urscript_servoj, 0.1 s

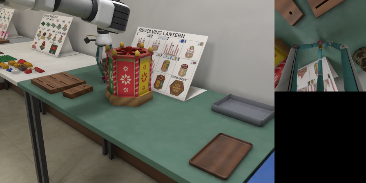R joints 74 32 -79 82 73 -88 43, 671 -171 51, 0 1 -100, 99 12 0, 16, tips 0 -14 200, 13 8 199, -12 7 199. Torso joints 327. Base. Camera -459 -789 448, 87 34 -36, 37 -93 1
servoj([1.2842, 0.5509, -1.3809, 1.4397, 1.2811, -1.5349, 0.7441])
rq_move(232)
set_thumb([0.000, -0.014, 0.200])
set_index([0.013, 0.008, 0.199])
set_middle([-0.012, 0.007, 0.199])
set_torso([0.327])
set_base([0.000, 0.000, 0.0000])

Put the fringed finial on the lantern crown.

servoj([1.2846, 0.5522, -1.3804, 1.4416, 1.2816, -1.5358, 0.7447])
rq_move(245)
set_thumb([0.000, -0.008, 0.198])
set_index([0.007, 0.004, 0.197])
set_middle([-0.005, 0.003, 0.197])
set_base([0.000, 0.000, 0.0003])
